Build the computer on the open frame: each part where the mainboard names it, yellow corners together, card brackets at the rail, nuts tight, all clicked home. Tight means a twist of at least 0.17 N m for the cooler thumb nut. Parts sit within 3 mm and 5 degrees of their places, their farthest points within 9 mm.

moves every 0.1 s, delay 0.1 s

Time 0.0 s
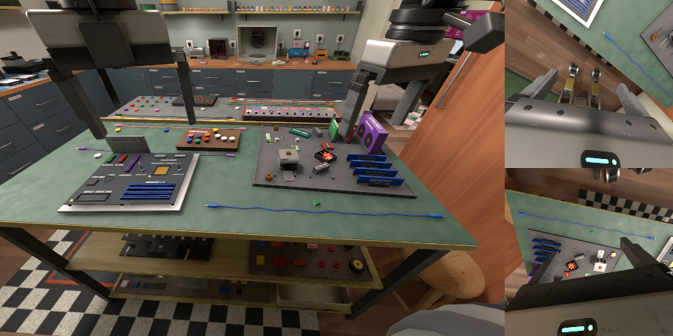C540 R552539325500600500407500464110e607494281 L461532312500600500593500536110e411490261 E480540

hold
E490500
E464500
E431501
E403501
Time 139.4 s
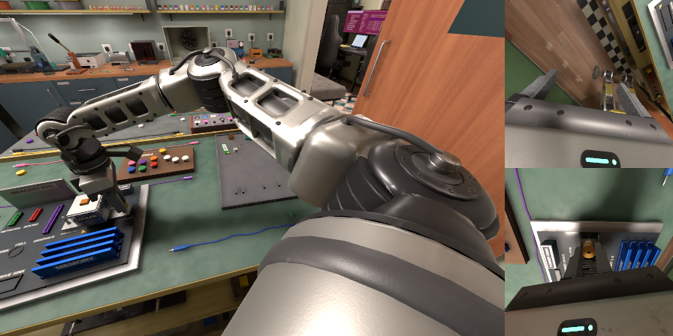C540 R415595325500600499548499412023e484522335 L375533198500600500557500582110e408510143 E445540

hold
hold
R500500500500500500510
R500500500500500500508
hold
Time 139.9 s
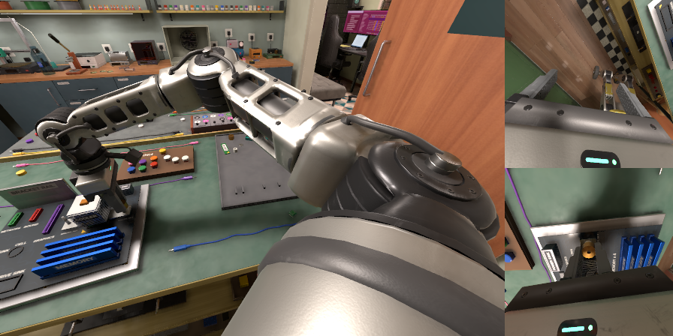C540 R415595325500600499544499410028e484522335 L375533198500600500557500582110e408510143 E445540

hold
R500500500500496500500
R500500500500475500500
R500500500500453500500
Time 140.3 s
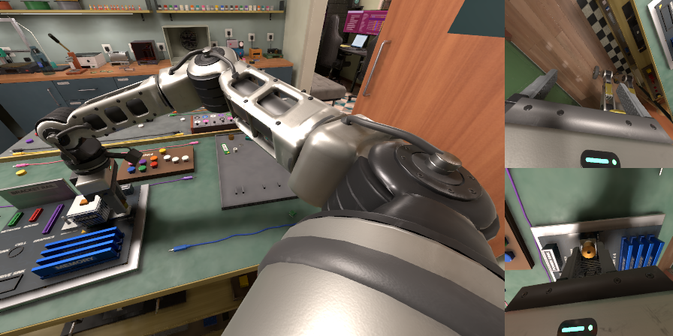C540 R415595325500600499546499411031e484522335 L375533198500600500557500582110e408510143 E445540

R500500500500443500500
R500500500500441500500
R500500500500440500500
R500501500500439500500
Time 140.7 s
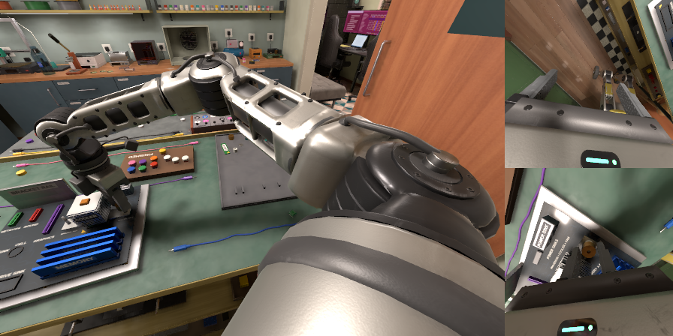C540 R415595325500600500595499467031e484524335 L375533198500600500557500582110e408510143 E445540

R500500501500439500500
R500500501500440500500e500500500
R500500500500440500500
R500500499500444501500
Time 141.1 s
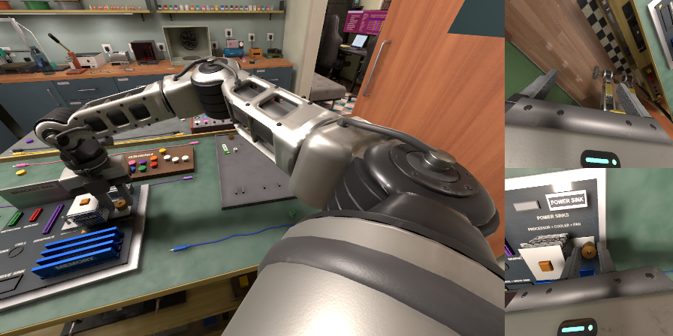C540 R415595325501600500585499553031e485526336 L375533198500600500557500582110e408510143 E445540

R500500500500465500500
R500500501500487500485
hold
hold
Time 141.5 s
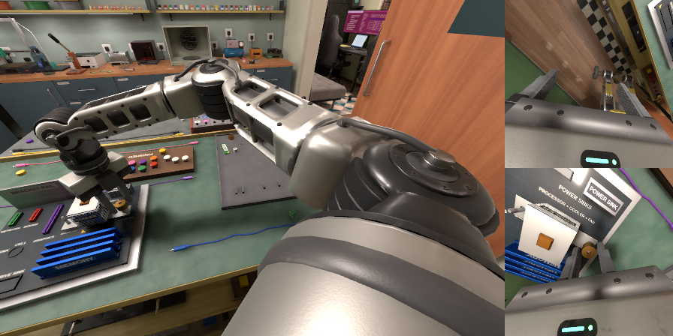C540 R415595325500600501546499589025e485526336 L375533198500600500557500582110e408510143 E445540

hold
R500500500500503500500
R500500500500520500500
R500500500500539500490
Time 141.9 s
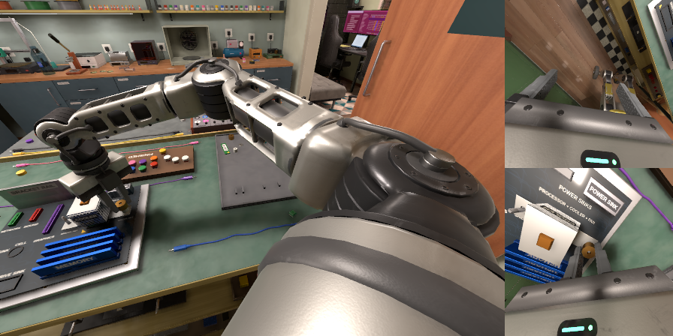C540 R415595325500600501547499588022e485526336 L375533198500600500557500582110e408510143 E445540

R500500500500548500500
R500500500500550500500
R500500500500550500500
R500500499500550500500
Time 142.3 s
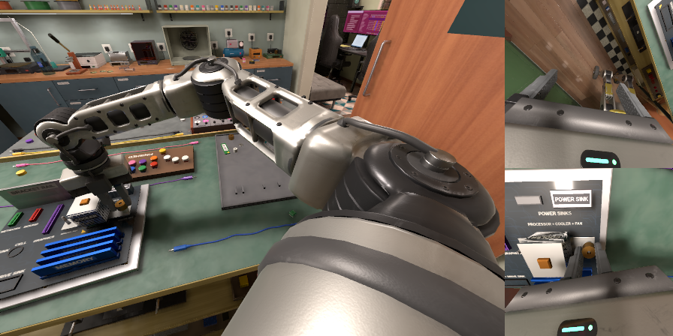C540 R415595325500600500590499543022e485526336 L375533198500600500557500582110e408510143 E445540

R500500499500550500500e498494498
R500500499500548500500
R500500499500542500500
R500500499500535500500
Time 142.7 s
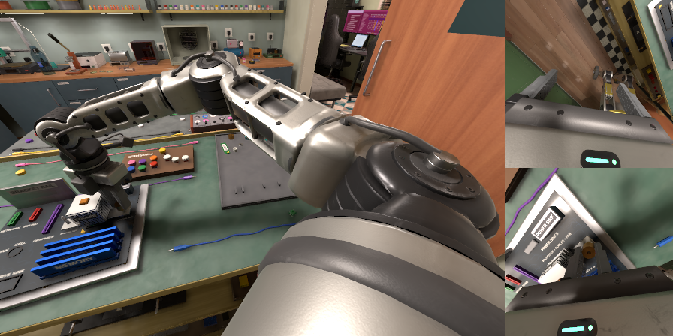C540 R415594325501600500596499472022e484523335 L375533198500600500557500582110e408510143 E445540

R500500499500531500500
R500500499500531500500
R499500499500531500500
R499500499500529500500
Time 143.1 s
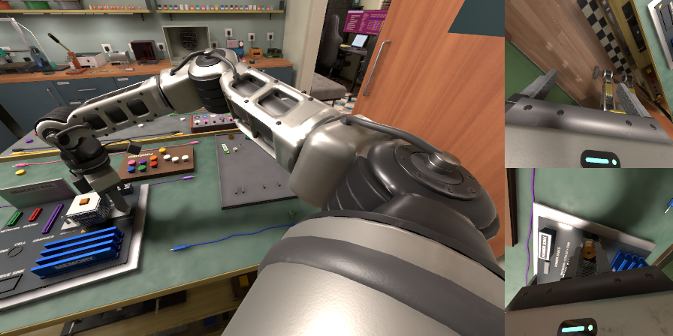C540 R415594325500600500573500432022e484523335 L375533198500600500557500582110e408510143 E445540

R499500500500520500500
hold
R500500500
hold
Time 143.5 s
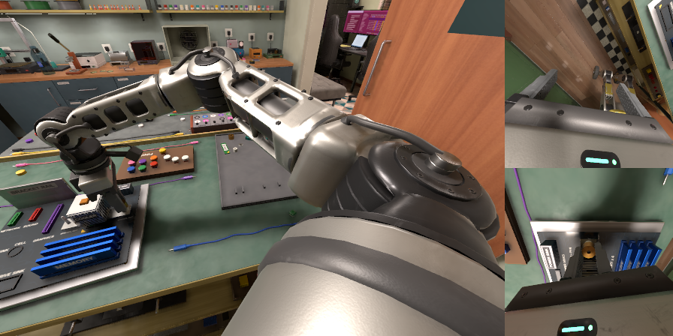C540 R415594325500600500553500415023e484522335 L375533198500600500557500582110e408510143 E445540

R500500500500503500510
R500500500500503500508
R500499500
R501491501
